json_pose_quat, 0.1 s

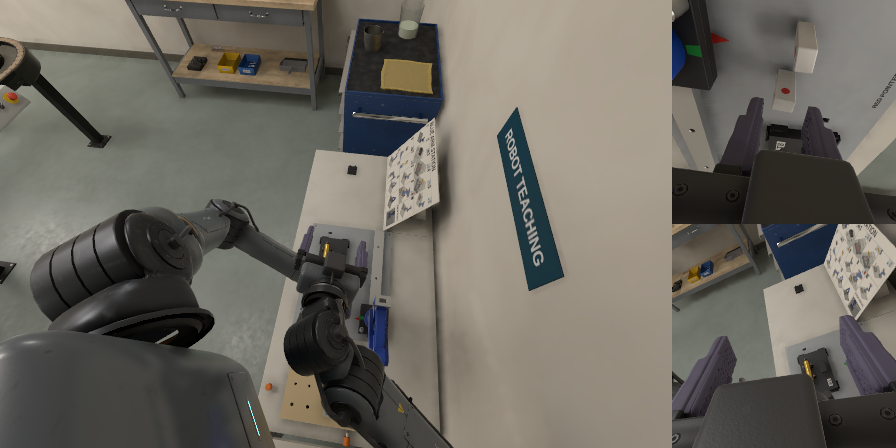R 297 251 1305, 53 73 -42, 73 -65 -20, 94. L 287 226 854, 16 20 -97, -78 63 0, 36. Base. Head 61 61. Camera 191 57 1783, 23 42 -88, 88 -48 0
{"right": {"position": [0.297, 0.251, 1.305], "rotation": [0.294, -0.790, -0.298, -0.449], "gripper": 0.094}, "left": {"position": [0.287, 0.226, 0.854], "rotation": [0.117, -0.427, 0.895, 0.056], "gripper": 0.036}, "base": [0.000, 0.000, 0.000], "head": [1.069, 1.070]}

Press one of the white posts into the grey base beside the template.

{"left": {"position": [0.293, 0.233, 0.823], "rotation": [0.115, -0.416, 0.900, 0.053]}, "head": [1.067, 1.070]}
